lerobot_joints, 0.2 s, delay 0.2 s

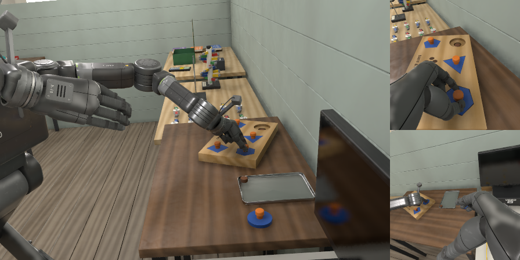R joints 73 44 -32 106 -85 77 -123, 460 -101 1174, -24 74 -63, 96 29 -2, 96, tips 15 -12 123, 21 106 124, 4 106 125, -13 107 122, -28 104 102. L joints 85 44 -97 77 41 -90 156, 618 419 871, 52 13 -84, 25 -97 0, 11, tips 16 -28 124, 16 -63 126, 7 -45 63, -10 -43 55, -22 -42 51. Torso joints 266. Camera 878 -621 1377, -36 85 -38, 93 35 -8
{"right_j1.pos": 73.4, "right_j2.pos": 44.0, "right_j3.pos": -32.3, "right_j4.pos": 106.3, "right_j5.pos": -85.3, "right_j6.pos": 76.9, "right_j7.pos": -122.6, "right_grip.pos": 100, "right_thumb_x.pos": 14.9, "right_thumb_y.pos": -12.0, "right_thumb_z.pos": 123.1, "right_index_x.pos": 21.1, "right_index_y.pos": 105.6, "right_index_z.pos": 124.2, "right_middle_x.pos": 3.9, "right_middle_y.pos": 106.3, "right_middle_z.pos": 125.3, "right_ring_x.pos": -12.6, "right_ring_y.pos": 106.7, "right_ring_z.pos": 121.6, "right_little_x.pos": -28.1, "right_little_y.pos": 104.4, "right_little_z.pos": 102.2, "left_j1.pos": 85.0, "left_j2.pos": 43.9, "left_j3.pos": -97.2, "left_j4.pos": 77.3, "left_j5.pos": 40.6, "left_j6.pos": -89.6, "left_j7.pos": 155.9, "left_grip.pos": 11, "left_thumb_x.pos": 16.5, "left_thumb_y.pos": -28.0, "left_thumb_z.pos": 124.0, "left_index_x.pos": 16.4, "left_index_y.pos": -62.6, "left_index_z.pos": 125.7, "left_middle_x.pos": 6.8, "left_middle_y.pos": -44.6, "left_middle_z.pos": 63.2, "left_ring_x.pos": -10.1, "left_ring_y.pos": -42.7, "left_ring_z.pos": 55.4, "left_little_x.pos": -22.0, "left_little_y.pos": -41.7, "left_little_z.pos": 50.5, "t1.pos": 265.9}

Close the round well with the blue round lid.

{"right_j1.pos": 73.6, "right_j2.pos": 44.0, "right_j3.pos": -32.3, "right_j4.pos": 106.3, "right_j5.pos": -85.3, "right_j6.pos": 76.9, "right_j7.pos": -122.5, "right_grip.pos": 100, "right_thumb_x.pos": 14.9, "right_thumb_y.pos": -12.0, "right_thumb_z.pos": 123.1, "right_index_x.pos": 21.1, "right_index_y.pos": 105.6, "right_index_z.pos": 124.3, "right_middle_x.pos": 3.9, "right_middle_y.pos": 106.3, "right_middle_z.pos": 125.3, "right_ring_x.pos": -12.6, "right_ring_y.pos": 106.7, "right_ring_z.pos": 121.6, "right_little_x.pos": -28.2, "right_little_y.pos": 104.3, "right_little_z.pos": 102.2, "left_j1.pos": 87.5, "left_j2.pos": 43.5, "left_j3.pos": -96.5, "left_j4.pos": 78.8, "left_j5.pos": 41.6, "left_j6.pos": -91.8, "left_j7.pos": 154.1, "left_grip.pos": 29, "left_thumb_x.pos": 15.4, "left_thumb_y.pos": -16.2, "left_thumb_z.pos": 124.0, "left_index_x.pos": 15.4, "left_index_y.pos": -76.0, "left_index_z.pos": 125.7, "left_middle_x.pos": 6.8, "left_middle_y.pos": -43.0, "left_middle_z.pos": 69.8, "left_ring_x.pos": -10.1, "left_ring_y.pos": -42.0, "left_ring_z.pos": 59.1, "left_little_x.pos": -22.1, "left_little_y.pos": -40.6, "left_little_z.pos": 53.1, "t1.pos": 265.2}
